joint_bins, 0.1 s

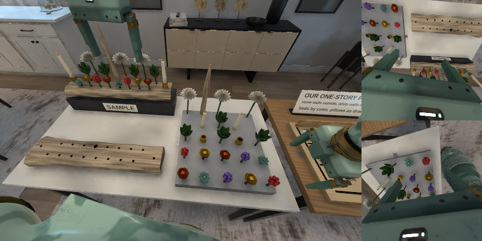R joints 85 71 -85 131 112 -99 -10, 368 -279 213, 11 7 -99, -97 -19 -12, 110. L joints 140 49 -113 101 161 -120 89, 424 264 438, -1 0 -100, 0 100 0, 110. Torso joints 398. Base. Head 15 50. Camera 121 19 598, 62 16 -76, 25 -97 0

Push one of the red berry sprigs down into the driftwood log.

126 129 130 129 134 120 132 255 128 128 128 128 128 128 128 255 128 128 128 128 128 128
